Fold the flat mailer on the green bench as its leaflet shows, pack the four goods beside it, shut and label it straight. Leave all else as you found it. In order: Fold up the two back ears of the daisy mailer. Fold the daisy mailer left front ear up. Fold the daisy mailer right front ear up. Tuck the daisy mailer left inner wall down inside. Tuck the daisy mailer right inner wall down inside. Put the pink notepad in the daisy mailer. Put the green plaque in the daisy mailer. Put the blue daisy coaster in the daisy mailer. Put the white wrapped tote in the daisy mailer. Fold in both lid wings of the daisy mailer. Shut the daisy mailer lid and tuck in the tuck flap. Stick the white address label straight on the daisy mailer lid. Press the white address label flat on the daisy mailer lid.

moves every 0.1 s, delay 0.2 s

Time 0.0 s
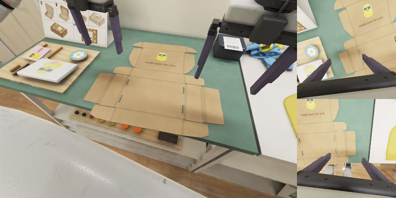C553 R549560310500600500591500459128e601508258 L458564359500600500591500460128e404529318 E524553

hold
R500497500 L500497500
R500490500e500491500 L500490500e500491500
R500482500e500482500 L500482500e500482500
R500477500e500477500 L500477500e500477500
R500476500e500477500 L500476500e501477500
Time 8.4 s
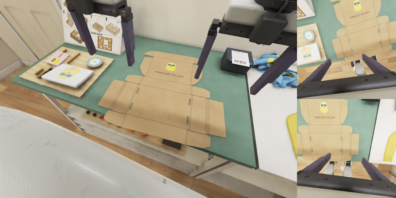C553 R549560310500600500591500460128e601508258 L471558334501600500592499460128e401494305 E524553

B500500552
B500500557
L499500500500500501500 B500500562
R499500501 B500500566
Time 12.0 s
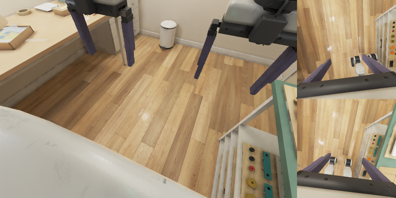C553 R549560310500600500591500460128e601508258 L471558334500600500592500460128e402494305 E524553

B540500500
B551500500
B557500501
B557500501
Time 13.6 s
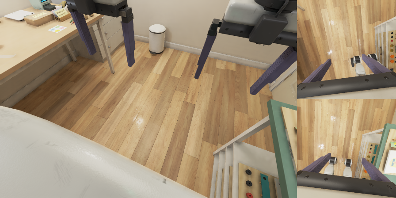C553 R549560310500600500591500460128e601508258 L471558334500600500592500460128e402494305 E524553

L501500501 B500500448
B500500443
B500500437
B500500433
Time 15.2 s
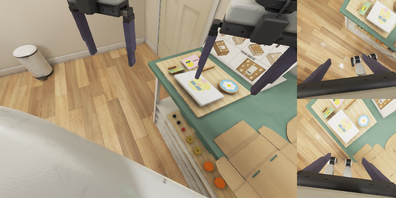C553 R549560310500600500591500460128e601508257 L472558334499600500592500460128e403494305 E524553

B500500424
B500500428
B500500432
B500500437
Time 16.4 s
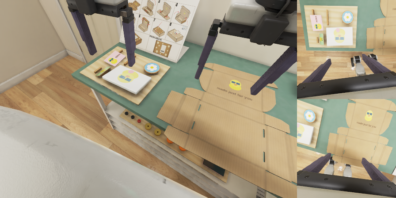C553 R549560310500600500591500460128e601508257 L471558334500600500592500460128e402494305 E524553

R499500501 B500500493
hold
hold
hold
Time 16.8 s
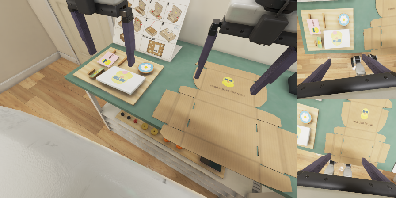C553 R549560310500600500591500459128e601508258 L471558334500600500592500460128e402494305 E524553

hold
E497500
E481500
E457500
E441499
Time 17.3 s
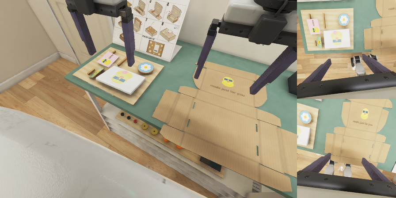C553 R548560311500600500592500461128e601508260 L469558334500600500592500462128e401494303 E523553

E446499
hold
hold
hold
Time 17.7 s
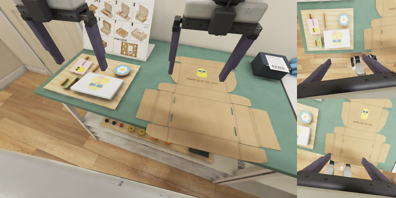C553 R529560319500600500598500482128e592508281 L448558324500600500598500483128e387494280 E510553

hold
hold
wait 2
R520508497 L520508501
R540516495500500500460 L540517502500500500460
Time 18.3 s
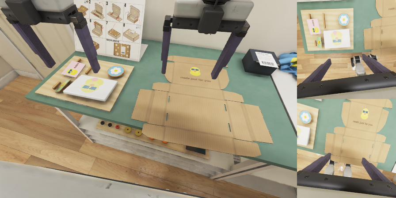C553 R528560320500600500599500484128e591508283 L446558323500600500599500484128e386494278 E509553

R550519494501500501460 L550520503501500499460e531490523
R548518494503501502460 L549520503502500497460e530492520
R546518493504501502500 L547520502503501496460e529496519
R547519493504501502500 L547520503504501496460e529498518
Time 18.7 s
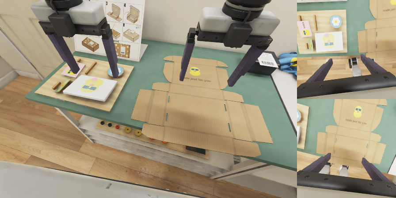C553 R546567317498600503599502484128e608515273 L465566324501600501599499484094e399491287 E509553

R547519494504501502460 L548520504504500496460e530499517
R547518494504501502460 L548519503504500495460e532501517
R547518493503501502460 L548519503504501495460e533502516
R547519493504501502460 L548520503503501495460e534504515
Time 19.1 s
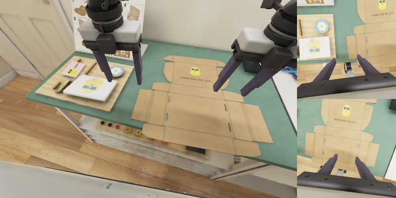C553 R567575315495599509598507483052e624522257 L485575326506600506598495483086e413490295 E509553

R545522494504501502467 L546523503503500495460e535507514
R540526495504501502500 L541527503504500495460e532510513
R526536497504501501500 L527537503504500495460e523512511
R512545498504501501500 L514546502504501496460
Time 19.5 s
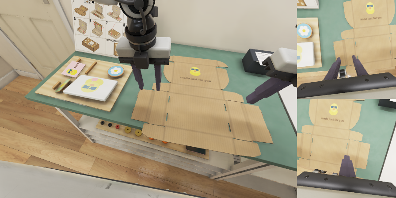C553 R586585312491598515598512482000e632528239 L505585327512599511598490482048e428493302 E509553

R504550499503501501500 L504550501503501497471
R502547500 L500547500
R500529500 L499530500
R499509500
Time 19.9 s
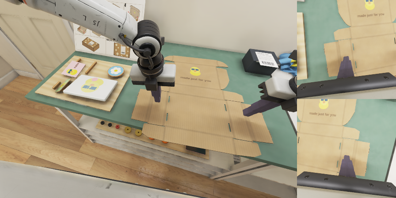C553 R590606311490598519597514481000e634534233 L509605327516598514597487481000e434501306 E509553

hold
hold
hold
hold
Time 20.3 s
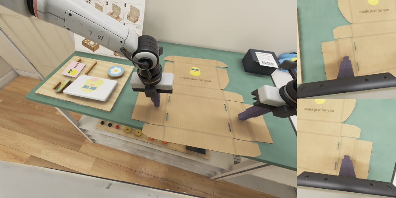C553 R590608311490598519597514481000e634535234 L509608327516598514597487481000e435502307 E509553

R500506500 L500507500
R501512500 L501513500
R501510500 L501510500
R500504502 L500503502500500499500
R497504510 L497503510
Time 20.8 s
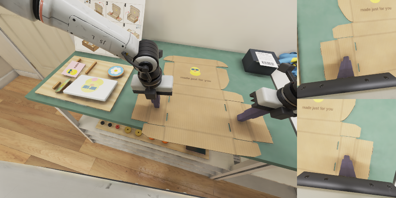C553 R590610312490598520597514481000e634536234 L509611327516598514597487481000e436503308 E509553

R494504520 L494503520
R492504525e494498523 L491504525
R491504525 L491504525e495506502
R491504525 L490504526
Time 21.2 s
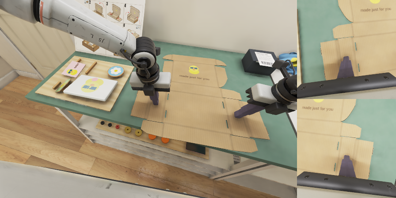C553 R588610318490598519597513481000e632535241 L507610333517598514597486481000e433506309 E509553

R492504524 L491504524
R495504515 L494504516
R498502507 L497502507
R499494502 L499494503
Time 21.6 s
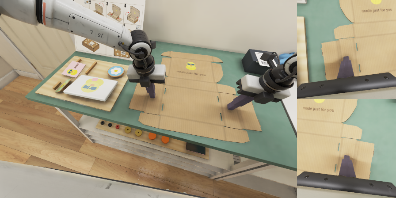C553 R585611326490598519597513481000e629535249 L504611342517598514597486481000e431508309 E509553

R500486501 L499486502
R500487501 L500486500
hold
R500500500
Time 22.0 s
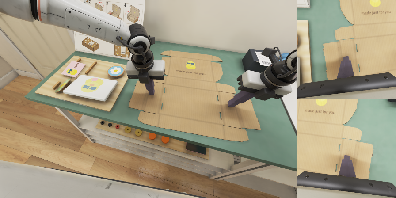C553 R585606327490598520597514481000e629534249 L503607342517598514597486481000e430506308 E509553

hold
R502500502 L500500503500500501500
R514501514497500498500 L496502519498500503500
R525503527493500497500 L492503536495501506500
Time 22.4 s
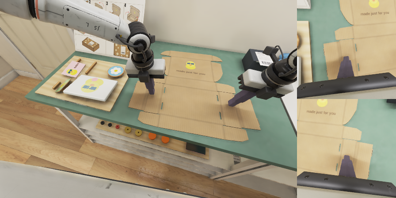C553 R585606327490598520597514481000e629534249 L504606343516598514597486481000e430506308 E509553

R530504534491500496500 L489505544493501508500
R531504533491500495500 L489504543494501507500
R528503529493500495500 L491503537495501506500
R524503526494500496500 L492503533496501506500
